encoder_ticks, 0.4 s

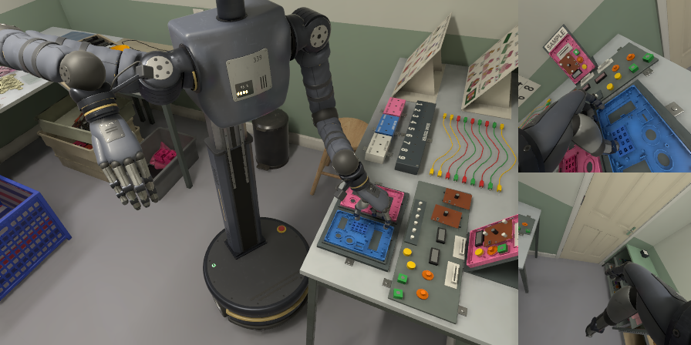R joints 53 124 -32 139 104 -58 31, 330 -370 1266, 0 0 -100, 100 0 0, 96, tips 15 -12 123, 21 106 124, 4 106 125, -13 107 122, -28 104 102. L joints -1 14 -25 111 -19 -85 59, 447 196 863, 0 0 -100, -84 -54 0, 47, tips 15 -5 124, 15 -90 125, 6 -44 74, -10 -40 66, -21 -39 60. Torso joints 826. Base. Camera 900 -399 1740, -65 33 -68, 51 86 -7
2650,3461,1685,3633,3235,1389,2398,96,15,-12,123,21,106,124,4,106,125,-13,107,122,-28,104,102,2038,2209,1761,3312,1830,1078,2719,47,15,-5,124,15,-90,125,6,-44,74,-10,-40,66,-21,-39,60,826,0,0,2048

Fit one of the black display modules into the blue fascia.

2650,3461,1685,3632,3236,1389,2398,96,15,-12,123,21,106,124,4,106,125,-13,107,122,-28,104,102,2169,2221,1808,3152,1912,1136,2678,22,15,-21,124,15,-73,125,6,-44,74,-10,-40,66,-21,-39,60,826,0,0,2048
